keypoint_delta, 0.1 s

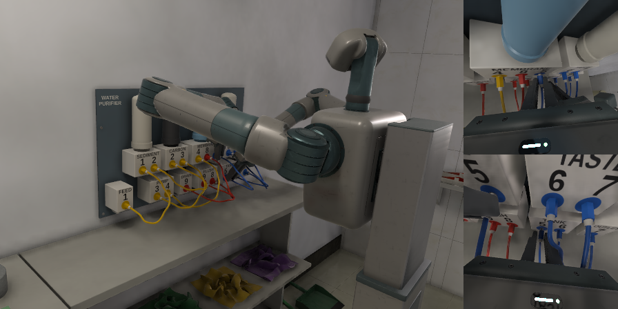R 24 482 1496, -47 81 36, 67 6 74, 19. L -28 371 1441, -7 80 59, 60 -44 67, 14. Camera 590, 2 25 97, 100 -6 0

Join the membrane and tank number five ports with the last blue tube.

R499502502497500496503500503 L496502504489504492506492510
